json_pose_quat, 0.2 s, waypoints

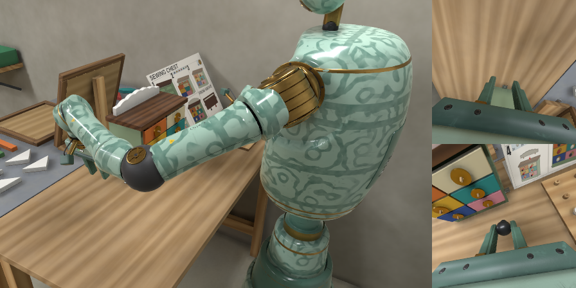R 398 -72 133, 64 7 -76, -3 -99 -11, 28. L 520 338 144, 2 -26 -97, 100 8 0, 35. Base. Camera -162 887 716, 43 -76 -49, -86 -51 5
{"right": {"position": [0.398, -0.072, 0.133], "rotation": [0.049, -0.938, 0.034, -0.340], "gripper": 0.028}, "left": {"position": [0.520, 0.338, 0.144], "rotation": [0.095, 0.673, 0.728, -0.088], "gripper": 0.035}, "base": [0.000, 0.000, 0.000]}

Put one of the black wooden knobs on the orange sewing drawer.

{"right": {"position": [0.422, 0.024, 0.153], "rotation": [0.052, -0.875, 0.003, -0.482], "gripper": 0.000}, "left": {"position": [0.521, 0.338, 0.144]}}
